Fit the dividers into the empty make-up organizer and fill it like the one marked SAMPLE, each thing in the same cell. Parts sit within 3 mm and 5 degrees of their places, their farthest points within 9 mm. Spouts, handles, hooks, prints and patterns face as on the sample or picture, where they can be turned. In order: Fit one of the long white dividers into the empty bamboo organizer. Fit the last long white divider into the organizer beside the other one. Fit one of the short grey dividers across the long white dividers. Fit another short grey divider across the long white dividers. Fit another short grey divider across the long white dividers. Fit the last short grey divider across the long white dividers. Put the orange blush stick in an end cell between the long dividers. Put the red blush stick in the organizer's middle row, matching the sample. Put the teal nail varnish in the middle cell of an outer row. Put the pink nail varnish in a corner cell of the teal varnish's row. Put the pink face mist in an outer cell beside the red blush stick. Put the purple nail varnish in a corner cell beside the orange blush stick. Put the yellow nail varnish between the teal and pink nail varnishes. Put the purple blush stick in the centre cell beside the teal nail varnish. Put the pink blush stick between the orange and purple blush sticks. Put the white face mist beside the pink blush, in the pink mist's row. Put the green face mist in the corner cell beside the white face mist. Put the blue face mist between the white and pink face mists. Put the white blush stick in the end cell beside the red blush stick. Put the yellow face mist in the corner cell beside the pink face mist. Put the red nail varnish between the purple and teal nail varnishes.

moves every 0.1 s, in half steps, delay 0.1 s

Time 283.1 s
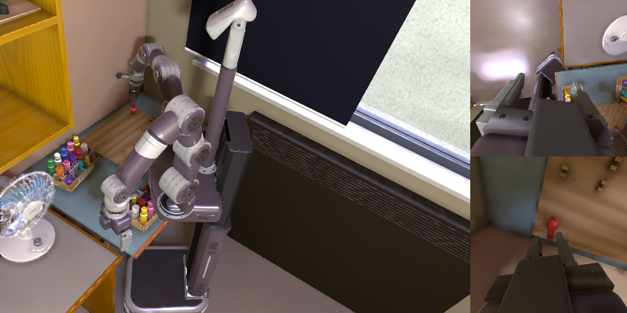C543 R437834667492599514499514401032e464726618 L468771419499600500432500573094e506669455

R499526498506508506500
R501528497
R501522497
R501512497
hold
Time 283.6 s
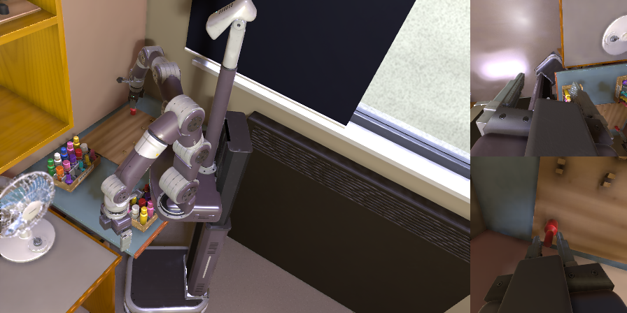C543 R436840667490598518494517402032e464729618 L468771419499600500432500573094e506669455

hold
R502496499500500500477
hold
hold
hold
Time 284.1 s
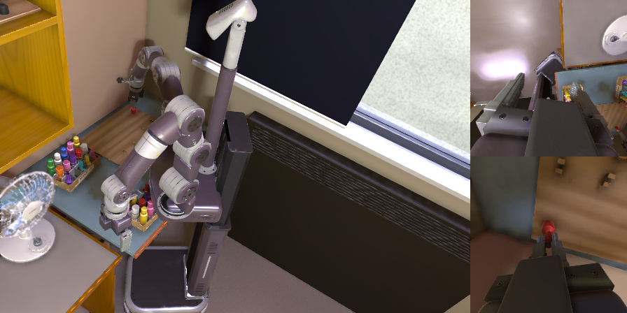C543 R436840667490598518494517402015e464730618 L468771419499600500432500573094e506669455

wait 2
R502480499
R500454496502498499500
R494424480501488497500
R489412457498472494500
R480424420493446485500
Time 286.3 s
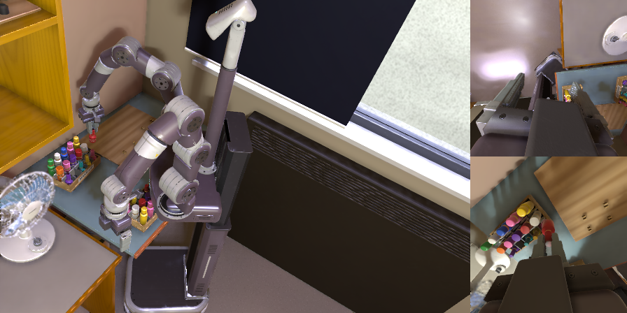C543 R408811570501600501571499570015e447695563 L468772419499600500432500573094e506669455

R466496375493410488500
R468512385491416489500
R475544416491440494500
R487570449494464499500
R495570477497482502500
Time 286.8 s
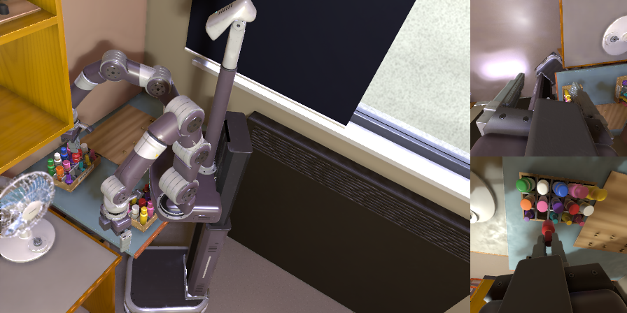C543 R400813540510599499505500600015e438703547 L468772419499600500432500573094e506669455

R500552493498494501500
R502528499
hold
hold
R501498502
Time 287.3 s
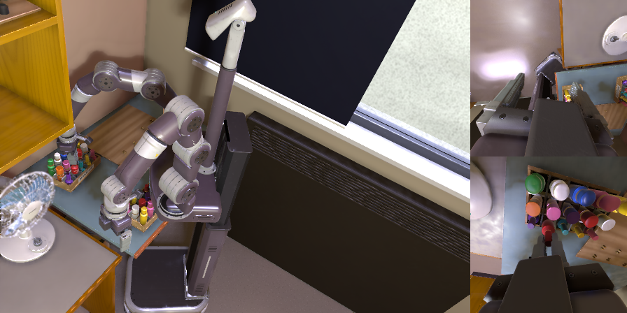C543 R399825537510599499497502600015e434711544 L468772419499600500432500573094e506669455

hold
hold
R501498502
R502498503
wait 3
R501512502501498502500
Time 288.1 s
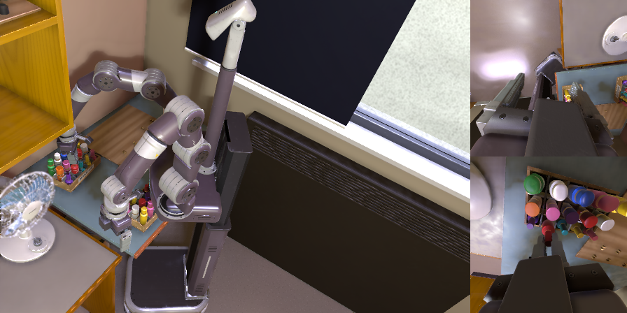C543 R399825537510599499497502600015e434711544 L468772419499600500432500573094e506669455

R501526502503498501500
R502542499
R502548499
R503544501
R501532502
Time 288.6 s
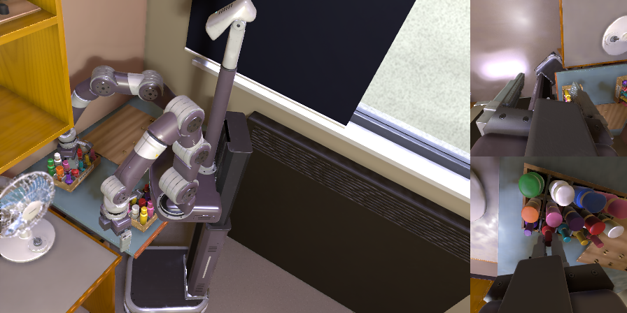C543 R399832537510599500496500600015e431718543 L468772419499600500432500573094e506669455

R501518502
R503508501500498500510
R503506501500498500509
hold
R501498502
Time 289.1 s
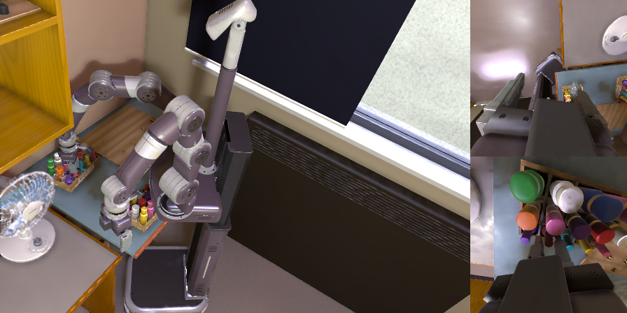C543 R399839537510599500496500600024e429722543 L468772419499600500432499573094e506669455

R503496501
hold
hold
hold
hold
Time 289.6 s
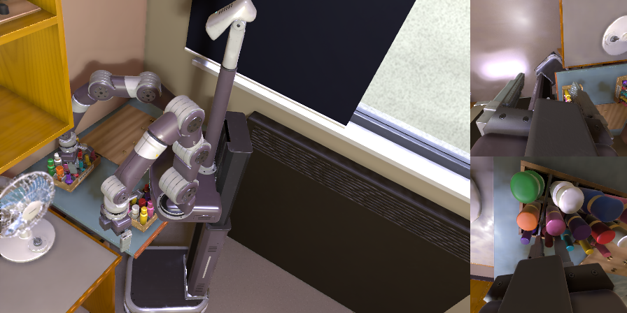C543 R399839537510599500496500600024e429722543 L468772419499600500432499573094e506669455

R503480501
R501458502500502500505
R500432504501504502500
R499414513501508502526
R494406528502518506500
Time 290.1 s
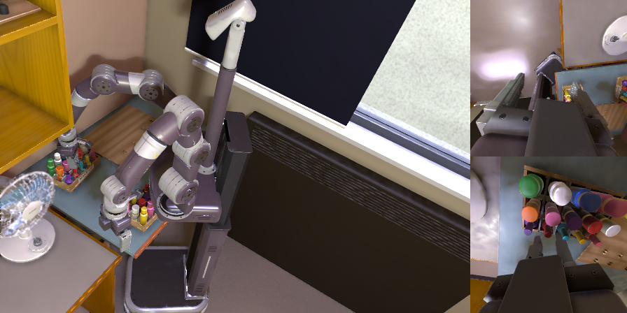C543 R399828538509600500498500600043e432715544 L468772419499600500432500573094e506669455

R486408542501528509521
R485416547501534509500
R485426547501534509509
R489446538502526506500
R492462524500518504500
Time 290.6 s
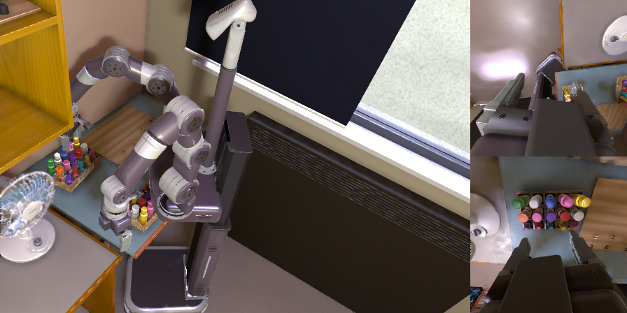C543 R395807548501600500523500597080e441699551 L468772419499600500432500573094e506669455

R496480512
R500492504
hold
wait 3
R504498500
hold
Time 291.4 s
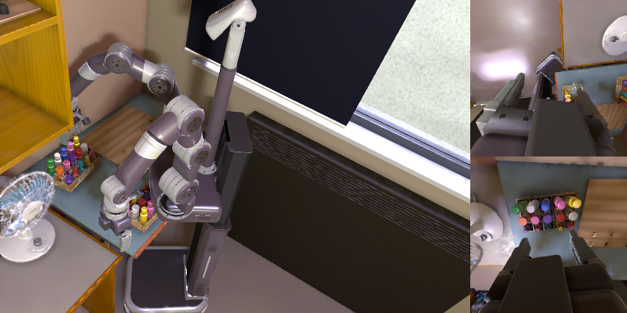C543 R394804550500600500528500596080e443696552 L468772419499600500432500573094e506669455

hold
hold
hold
hold
hold
